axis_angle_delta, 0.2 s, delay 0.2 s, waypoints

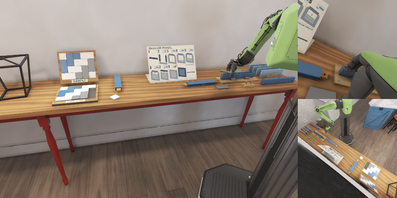R 243 -473 140, 12 -21 -97, 29 -93 24, 64, tips 15 7 125, 24 86 125, 6 86 126, -10 40 66. Base. Camera 307 915 628, 34 -79 -51, -91 -41 2

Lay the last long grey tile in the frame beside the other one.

position: 1.3 -0.7 -5.2; rotation: 0.64 0.48 0.60 9.6; gripper: 6.4; thumb: 0.0 0.0 0.0; index: 0.0 0.0 0.0; middle: 0.0 0.0 0.0; ring: 0.0 0.0 0.0
base: 0.0 0.0 0.0
